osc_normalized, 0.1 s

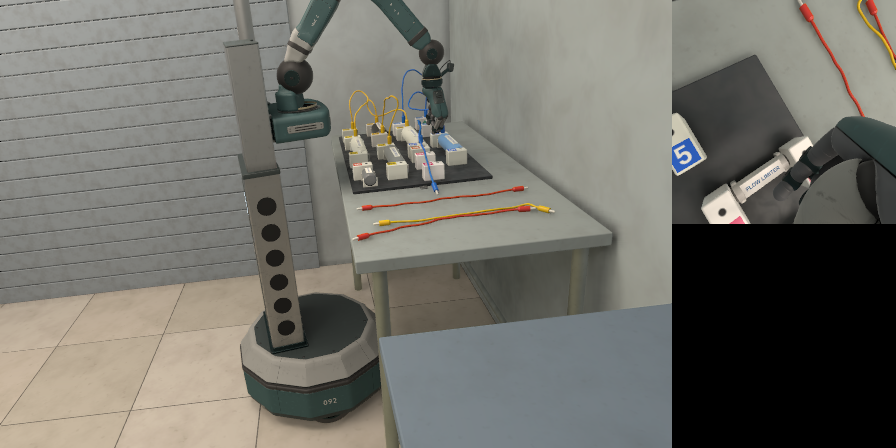R 471 -104 965, -8 60 -80, 9 -79 -61, 14, tips 15 26 124, 15 67 125, 6 44 74. Base. Camera -179 -1699 1371, 17 91 -39, 97 -22 -10

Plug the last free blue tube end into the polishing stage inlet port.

[-0.039, -0.084, 0.000, -0.070, -0.106, 0.113, 0.71, 0.000, 0.000, 0.000, 0.000, 0.000, 0.000, 0.000, 0.000, 0.000, 0.000, 0.000, 0.000]
